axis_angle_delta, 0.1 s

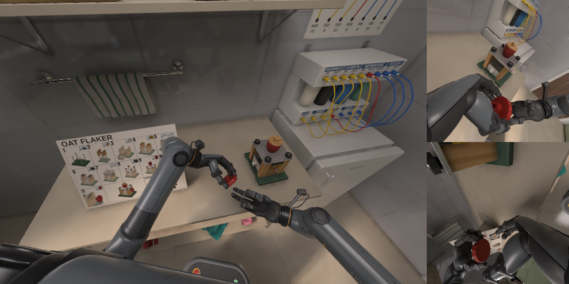R 371 -53 140, 11 88 45, 32 40 -86, 80, tips 17 -1 124, 28 95 125, 6 95 125, -13 40 66. L 401 -1 170, -50 -70 -51, -86 32 40, 49, tips 17 -12 124, 26 -77 125, 6 -78 124, -14 -43 57. Base. Camera 130 12 648, 68 11 -73, 16 -99 0

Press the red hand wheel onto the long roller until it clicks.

right position: 0.0 0.0 0.0; rotation: 0.03 0.14 0.99 0.1; thumb: 0.0 0.0 0.0; index: 0.0 0.0 0.0; middle: 0.0 0.0 0.0; ring: 0.0 0.0 0.0
left position: 0.0 0.0 0.0; gripper: 3.4; thumb: 0.3 -3.0 -0.6; index: -0.1 1.6 -0.3; middle: 0.0 1.5 -0.4; ring: 0.0 0.0 0.0
base: 0.0 0.0 0.0
